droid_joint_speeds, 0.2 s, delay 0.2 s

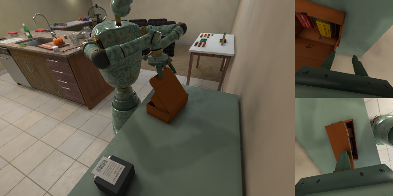R joints 104 24 -82 99 124 -118 18, 517 -75 245, 21 1 -98, -97 -8 -21, 0. L joints 109 28 -108 129 80 -107 147, 489 96 180, 69 5 -72, -9 100 -2, 53. Torso joints 290. Base. Camera 974 -658 638, -56 57 -60, 73 68 -5

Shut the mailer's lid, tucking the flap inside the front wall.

[-0.01, 0.00, 0.00, 0.00, 0.00, 0.00, 0.00, 1.00, -0.05, 0.47, 0.04, -0.24, -0.16, 1.33, -2.21, 0.38, 0.001, 0.000, 0.000, 0.00]
